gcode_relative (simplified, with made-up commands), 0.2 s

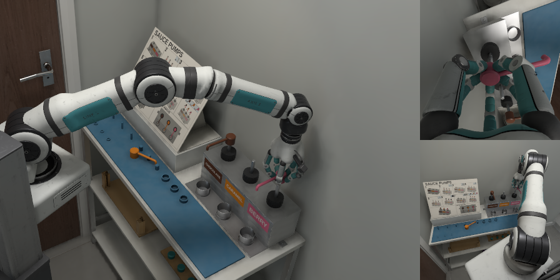R 561 -509 250, 0 0 -100, 3 100 0, 27, tips 0 -21 145, 20 -6 145, 12 17 145, -13 17 145, -21 -7 145. Base. Camera -564 -906 1330, 66 39 -64, 57 -82 9

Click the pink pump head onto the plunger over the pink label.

G91 G1 X0.0 Y-0.3 Z-8.6 A0.0 B0.0 C-0.2 S12.1
